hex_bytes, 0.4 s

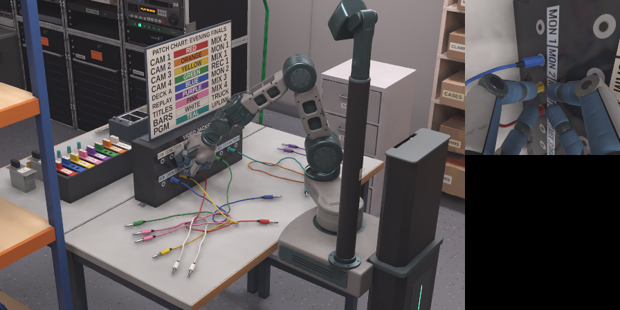R -150 1049 2121, -48 79 39, 1 -43 90, 22, tips 0 -22 157, 19 0 156, 0 20 156, -20 0 157. Base. Camera 2016, 0 43 90, 100 0 0

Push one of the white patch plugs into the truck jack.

8035B65A89838CE5BEDC280082280D8008008008007EE80B81380080A800800800
